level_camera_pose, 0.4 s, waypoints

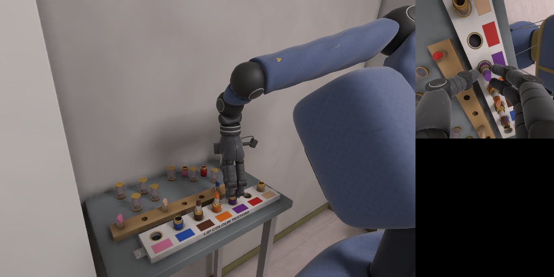R 81 403 600, 6 99 -9, 20 -10 -98, 21, tips 0 -23 177, 15 22 178, -15 20 178. Base. Camera 469, 1 37 93, 100 -2 0
R520601400506599491520490402021t500500500i500500500m500500500 B500500500

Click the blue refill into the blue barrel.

R519591402506600492520491402026t500498500i500502500m500503501
